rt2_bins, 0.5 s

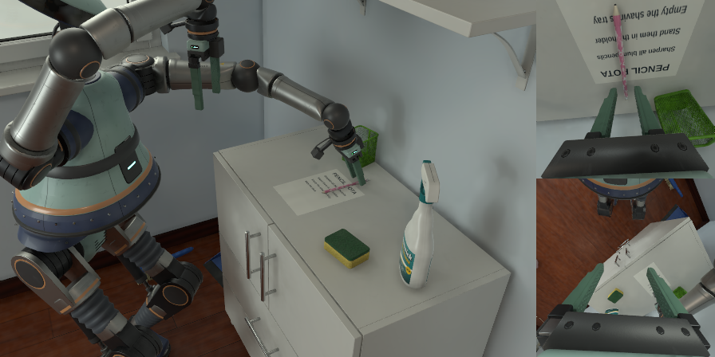R 344 50 342, 0 0 -100, 0 100 0, 80. L 660 309 23, 27 27 -92, -69 72 1, 32. Camera 834 -921 846, -28 78 -56, 94 33 -1

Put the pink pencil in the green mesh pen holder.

0 128 128 128 128 128 128 0 128 128 119 128 128 128 154
